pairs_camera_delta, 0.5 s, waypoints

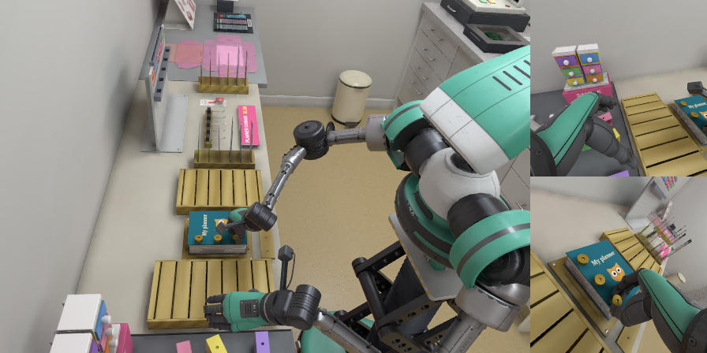R -83 184 1255, -9 75 66, -41 -63 66, 15, tips 16 35 124, 24 64 125, 6 64 125, -11 42 56, -22 42 51. L -65 279 940, -17 26 95, 98 -4 18, 96, tips 15 12 123, 21 -106 124, 4 -106 125, -13 -107 122, -28 -104 102. Base. Camera 1001, 9 -75 -65

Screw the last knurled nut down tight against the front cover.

R: position x=+0 y=-2 z=-1 rotation rx=+0.8 ry=-6.9 rz=-5.9 grip=+5 thumb thumb_x=-1 thumb_y=-3 thumb_z=+0 index index_x=+0 index_y=+2 index_z=+0 middle middle_x=+0 middle_y=+4 middle_z=+0 ring ring_x=+0 ring_y=+0 ring_z=+0 little little_x=+1 little_y=-1 little_z=+1 | L: position x=+0 y=+1 z=+1 rotation rx=-0.8 ry=+0.1 rz=-0.3 | base forward=+0 left=+0 turn_left=+0.0
